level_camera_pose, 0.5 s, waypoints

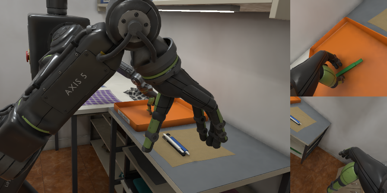R 73 199 385, 0 100 0, 91 0 41, 96, tips 15 -12 123, 21 106 124, 4 106 125, -13 107 122, -28 104 102. L 87 495 1280, 0 100 0, -90 0 -45, 28, tips 15 -25 124, 24 -69 126, 6 -68 125, -10 -40 66, -22 -39 59. Base. Camera 1318, 2 30 95, 100 -7 0
R518550346500600500591500541096t500500500i500500500m500500500r500500500l500500500 L522624570500600500410500455028t500500500i500500500m500500500r500500500l500500500 B500500500

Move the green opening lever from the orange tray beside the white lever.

L522625570500600500410500455019t500495500i500506500m501505500l501500500
